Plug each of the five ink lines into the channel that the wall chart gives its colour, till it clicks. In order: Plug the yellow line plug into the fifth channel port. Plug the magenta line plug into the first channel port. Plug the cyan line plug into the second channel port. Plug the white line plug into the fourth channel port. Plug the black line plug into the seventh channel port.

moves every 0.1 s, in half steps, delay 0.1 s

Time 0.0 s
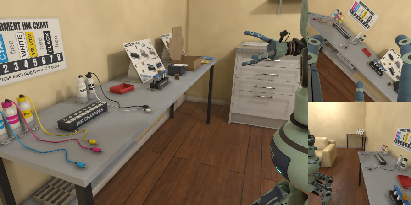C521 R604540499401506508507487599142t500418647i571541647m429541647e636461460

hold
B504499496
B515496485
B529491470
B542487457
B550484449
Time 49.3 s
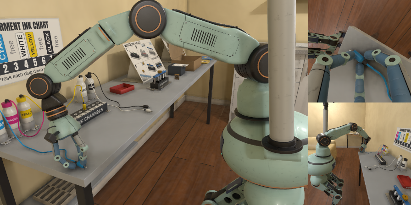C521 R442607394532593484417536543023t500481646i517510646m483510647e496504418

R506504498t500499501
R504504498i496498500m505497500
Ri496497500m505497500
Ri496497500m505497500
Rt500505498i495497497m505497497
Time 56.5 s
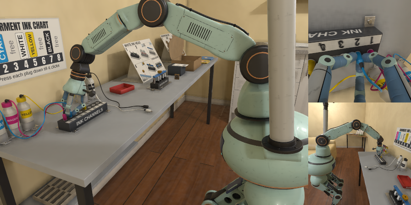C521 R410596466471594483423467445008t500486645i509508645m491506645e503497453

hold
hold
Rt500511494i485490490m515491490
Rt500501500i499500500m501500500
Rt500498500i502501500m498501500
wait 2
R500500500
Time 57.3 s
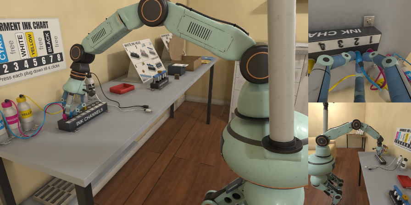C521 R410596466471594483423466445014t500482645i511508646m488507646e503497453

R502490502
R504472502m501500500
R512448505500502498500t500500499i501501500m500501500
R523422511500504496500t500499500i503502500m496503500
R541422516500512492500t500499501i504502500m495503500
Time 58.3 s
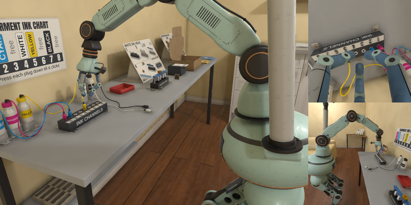C521 R432577475484598489407481468022t500481647i516510646m483509647e516478454

R574514536499530476500
R574518538501532476500i501500500
R574520536501532478500
R572520534501530478500
R572520536501530476500
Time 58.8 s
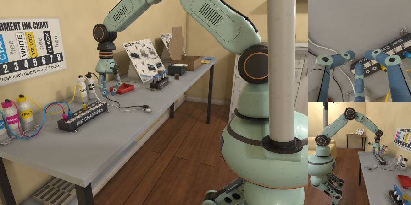C521 R453581485501600491400501497023t500480646i517510646m483509647e520475457

R572522536501530476500
R572526536501530478500
R572526536501530478500
R572526536501530478500
R570528534499530478500
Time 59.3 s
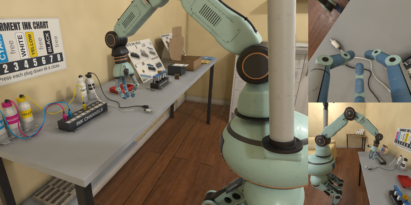C521 R474588495519597488406522525023t500480646i517510646m483509647e522477463

R564530532499528480500
R556532529501524482500
R541528522501518486500
R523524511501512490500
R510514505502508494500
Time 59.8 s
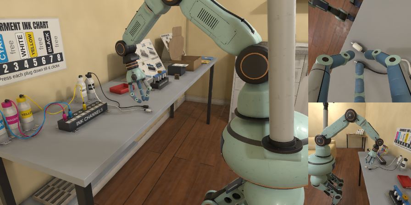C521 R487595501530594483417535544023t500480646i517510646m483509647e522481470

R502506502
hold
hold
hold
R504510498
R508520494500502500500
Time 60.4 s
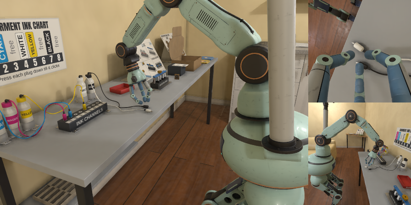C521 R488597501531593483418536545023t500480646i517510646m483509647e521482470

R510530491
R510536491500502500500
R508530494
R504522498
R502514500
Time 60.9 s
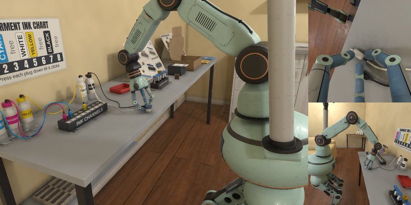C521 R490605499531593482419536546023t500480646i517510646m483509647e520485472

R502512500
R504508498
R506506496
R508506496
R508506496t500503501i496498500m505498500
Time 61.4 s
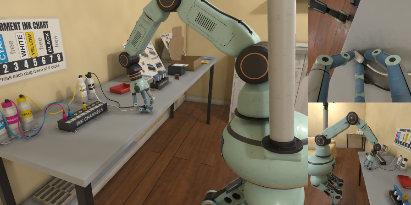C521 R491606499531593482419536546023t500481646i517510646m483509647e520485472

R508506496t500499501
Ri496498500m504498500
Ri496498500m505497500
R500504500t500499500i496498500m500499500
Ri496498500
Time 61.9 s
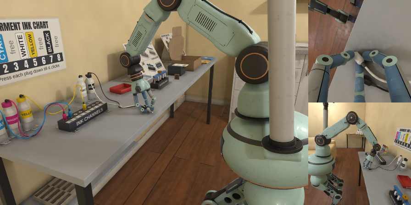C521 R492607498531593482419536546017t500480647i513507647m488507647e520485472

R502502500t500507497i493496496m509496495
R502498500t500508497i493496495m511495495
R502494500t500509497i492495495m512494494
R500486500i491495495m511494494
R500478500t500507497i488495494m512493493
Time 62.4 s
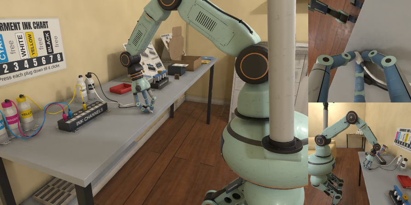C521 R492605498531593482419536546012t500483645i512505646m490506646e521484471

R500474500t500507497i487495493m512493493
R500474500t500508496i487494492m512493493
R500484500t500509496i486494492m513493492
Rt500510495i485494491m514492491
Rt500511495i484493491m515492491
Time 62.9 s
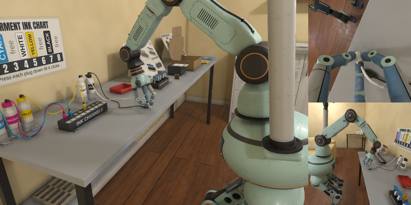C521 R492600498531593482419536546010t500483645i511505645m490505645e522481470

Ri483493490m516491490
R500498498t500512494i482492489m517490489
R494488498500498502500
R486472497500494506500t500514493i481491487m519489487
R469450492501488510500
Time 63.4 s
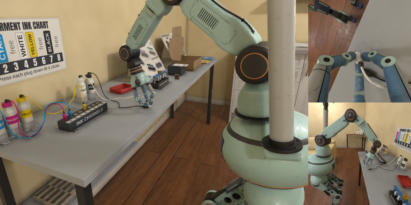C521 R490597498529594483417534544010t500484645i510505645m490505645e523479469

R453434489501482514500t500515492i479490486m521489486
R437430488501480516500t500516492i478490486m522488485
R427430486501480518500t500517491i478489485m523488484
R425438484501480518500i477489484m523487483
R419442485503480518500t500518490i476488483m524487482
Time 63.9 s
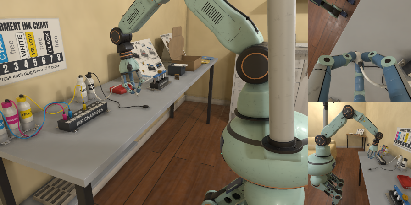C521 R473579495517598489406520528009t500484645i510505645m491505645e525472461

R415450483503480516500i475488482m525486481
R413454483501478518500t500519489i474487481m526486480
R411460481501478518500t500520488i473487480m527485479
R409464481501480518500t500521488i473486479m527485478
R407472481501480518500
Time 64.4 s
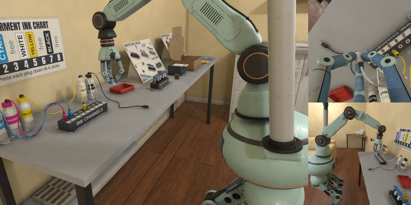C521 R448567490504600493401504509009t500485645i510505645m491505645e520476458

R405480479501478518500
R405492477501480520500
R406506475503480520500
R412530475503480520500
R426554476501480518500
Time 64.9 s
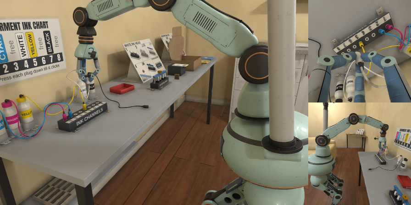C521 R422567484488599494401488489009t500485645i510505645m491505645e509488456

R451576481501480518500
R475586485501480518500i472487478
R495580490501486514500
R506566498503492510500
R508546500
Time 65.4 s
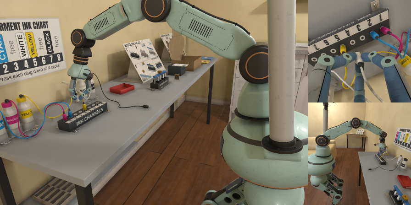C521 R415587480477597492406476475009t500485645i510506645m491505645e506494457

R508528500500498502500
R504512500
hold
hold
R502504498500500502500
R506508496502500504500
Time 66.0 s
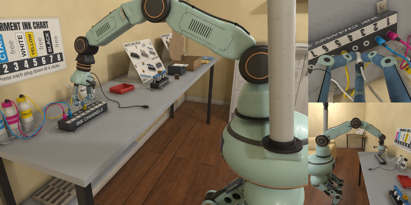C521 R416591480476597492407474474009t500485645i510506645m491505645e506494457

R506510496502500504500
R504510498502500504500
R500510500
R496508502
R496506502
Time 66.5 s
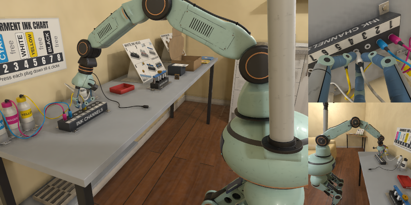C521 R417593479473596494408472473009t500485645i510506645m491505645e506493456

R498506502
R498506500
R500506500
hold
hold
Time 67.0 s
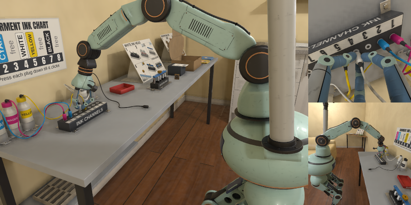C521 R416594480473596494408472473009t500485645i510506645m491505645e506494457

hold
R500508500
R500512500
R500516500
R500520498500500500500
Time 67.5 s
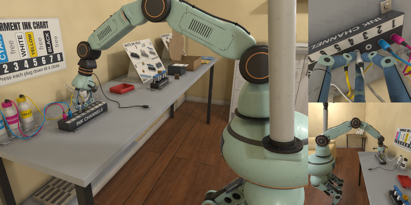C521 R416595480473596494408472473008t500485645i509506644m491505645e506494457

R498522498
R498524498
R500524498
R498518498t500520488i474484479
R498514500
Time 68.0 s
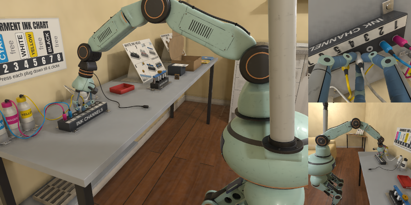C521 R416597480472596494408472473008t500485644i509506644m491506645e505495457

R500508500
R500504500
R500498500
hold
hold
Rt500516492i479488486m522488485
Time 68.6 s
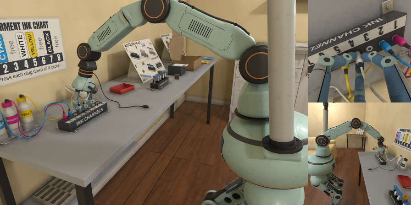C521 R416596480473596494408472473009t500485645i510506645m491505645e505495457

Rt500506498i492496496m508495496
R500496500t500499500i501500500m499500500
R502482500
R506464502t500501499i499500499m501500499
R516436503t500499499i500500499m500500499
R529418508500504496500t500499500i503502500m496503500
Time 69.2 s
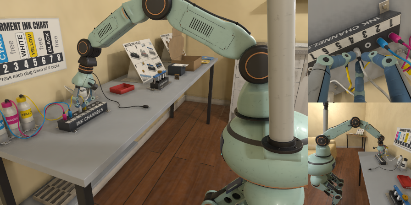C521 R418588480472596494408472473011t500484645i511506645m490506645e508489456

R549428517499510488500t500499501i505503501m494504501
R570452528499516480500t500499501i505503501
R580478539499520476500t500498501i504502501
R585500545498520474500t500498501i502501501m498501501
R585514547498520474500i501501501
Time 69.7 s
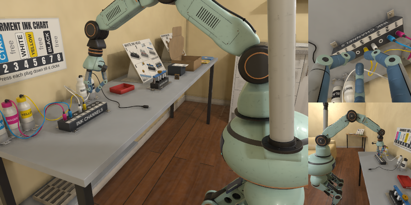C521 R437577488488599496402488487022t500481646i516509646m484509646e517479458

R583520547500520474500
R581524547500520474500
R581526547498522474500
R581530547498522474500
R579532548500520474500
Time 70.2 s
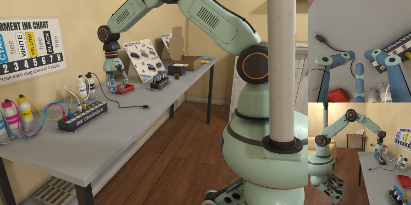C521 R460583501510599495401511507023t500480646i517510647m483510647e519480464

R581534547500520472500
R577536546498520474500
R568538540499518478500
R556536533501516480500
R535530520501510486500
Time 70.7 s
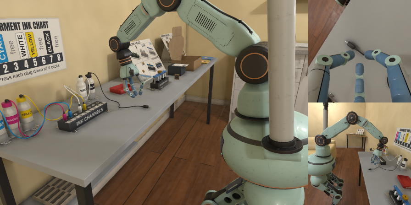C521 R480593512531595490408532524023t500480646i517510647m483510647e519487473

R517522509502506492500
R506512502
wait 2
R500500500
R500502500
R504510498
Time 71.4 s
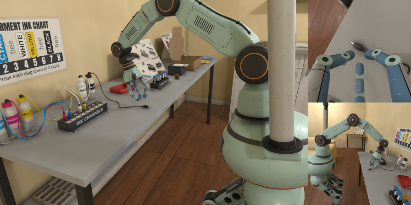C521 R483596514534594490410535527023t500480646i517510647m483510647e518489474

R510520497
R514532495500502498500
R514538495
R510532497
R506522500
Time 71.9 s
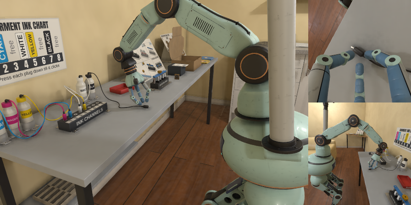C521 R486603512535593489411536527023t500480646i517510647m483510647e517492475

R502514500
R502512500
R504508498
R508506498
R510506497
